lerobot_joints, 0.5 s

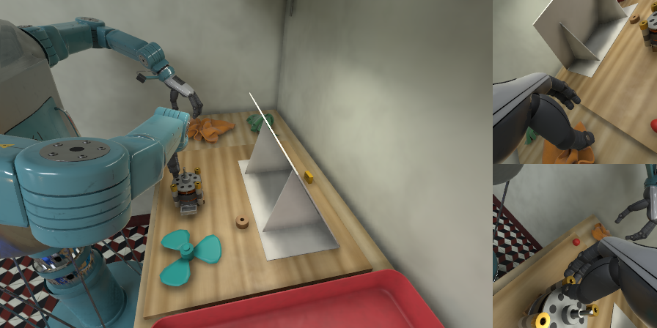R joints 90 22 -102 102 95 -43 -24, 388 36 115, 0 -1 -100, -14 99 -1, 9, tips 15 33 124, 24 56 125, 7 56 126. L joints 100 84 -105 128 65 -47 30, 429 311 167, 0 0 -100, -92 39 0, 53, tips 15 -13 124, 24 -80 125, 6 -81 125. Torso joints 317. Base. Camera 482 -544 547, 16 79 -60, 98 -20 1
{"right_j1.pos": 90.2, "right_j2.pos": 22.0, "right_j3.pos": -102.0, "right_j4.pos": 102.0, "right_j5.pos": 95.3, "right_j6.pos": -42.7, "right_j7.pos": -24.3, "right_grip.pos": 9, "right_thumb_x.pos": 14.6, "right_thumb_y.pos": 32.8, "right_thumb_z.pos": 124.3, "right_index_x.pos": 24.1, "right_index_y.pos": 56.5, "right_index_z.pos": 125.4, "right_middle_x.pos": 6.7, "right_middle_y.pos": 56.2, "right_middle_z.pos": 125.6, "left_j1.pos": 100.2, "left_j2.pos": 83.7, "left_j3.pos": -105.3, "left_j4.pos": 127.6, "left_j5.pos": 65.4, "left_j6.pos": -46.6, "left_j7.pos": 29.9, "left_grip.pos": 55, "left_thumb_x.pos": 15.1, "left_thumb_y.pos": -12.7, "left_thumb_z.pos": 124.0, "left_index_x.pos": 24.2, "left_index_y.pos": -80.4, "left_index_z.pos": 125.1, "left_middle_x.pos": 6.3, "left_middle_y.pos": -81.0, "left_middle_z.pos": 125.0, "t1.pos": 316.7, "forward.pos": 0.0, "left.pos": 0.0, "turn_left.pos": 0.0}

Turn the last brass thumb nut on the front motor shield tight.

{"right_j1.pos": 88.4, "right_j2.pos": 23.1, "right_j3.pos": -103.1, "right_j4.pos": 117.6, "right_j5.pos": 46.8, "right_j6.pos": -53.1, "right_j7.pos": 51.6, "right_grip.pos": 0, "right_thumb_x.pos": 16.6, "right_thumb_y.pos": 44.8, "right_thumb_z.pos": 120.2, "right_index_x.pos": 22.6, "right_index_y.pos": 50.3, "right_index_z.pos": 123.3, "right_middle_x.pos": 6.2, "right_middle_y.pos": 48.7, "right_middle_z.pos": 122.5, "left_j1.pos": 100.1, "left_j2.pos": 83.6, "left_j3.pos": -105.4, "left_j4.pos": 127.6, "left_j5.pos": 65.2, "left_j6.pos": -46.5, "left_j7.pos": 30.0, "left_grip.pos": 55, "left_thumb_x.pos": 15.2, "left_thumb_y.pos": -12.5, "left_thumb_z.pos": 123.9, "left_index_x.pos": 24.2, "left_index_y.pos": -80.6, "left_index_z.pos": 125.1, "left_middle_x.pos": 6.3, "left_middle_y.pos": -80.4, "left_middle_z.pos": 125.0, "t1.pos": 317.5, "forward.pos": 0.0, "left.pos": -0.1, "turn_left.pos": 0.0}
